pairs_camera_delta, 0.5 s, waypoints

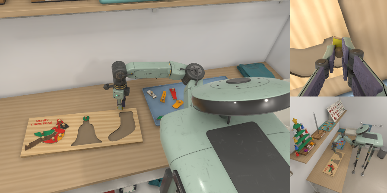R -133 50 1201, -5 70 72, 19 -70 69, 11. Base. Camera 976, 6 -70 -72

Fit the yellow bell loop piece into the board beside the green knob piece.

position x=-130 y=+43 z=-45 rotation rx=+1.2 ry=-13.7 rz=-13.4 grip=-3 | base forward=+0 left=+0 turn_left=+0.0
